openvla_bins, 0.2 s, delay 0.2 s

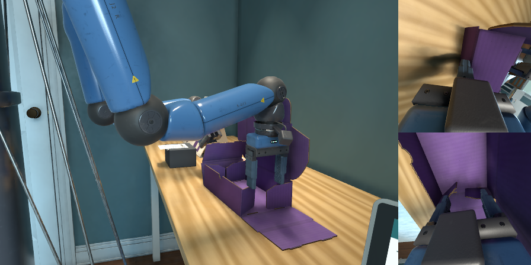R 169 123 687, 0 98 20, 93 -7 35, 73. L 68 95 918, 37 86 -34, 29 -46 -84, 0. Base. Camera 309, 0 -99 -16

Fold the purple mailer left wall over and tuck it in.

128 128 128 128 128 128 201 124 130 142 127 127 128 102 128 128 128
